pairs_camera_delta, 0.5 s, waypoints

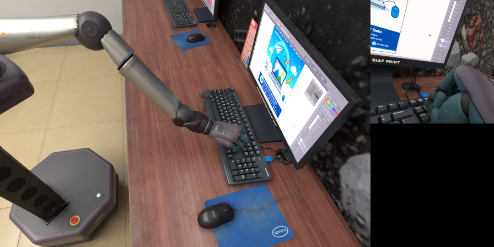R 205 58 736, 66 43 61, 65 8 -76, 0, tips 21 44 80, 17 46 124, 6 43 74, -10 40 66, -22 39 60. Camera 659, 5 -62 -78

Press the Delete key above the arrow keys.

position x=-2 y=+21 z=+25 rotation rx=+0.0 ry=+0.1 rz=+0.0 thumb thumb_x=+0 thumb_y=+0 thumb_z=+0 index index_x=-1 index_y=+1 index_z=+0 middle middle_x=+0 middle_y=+0 middle_z=+0 ring ring_x=+0 ring_y=+0 ring_z=+0 little little_x=+0 little_y=+0 little_z=+0
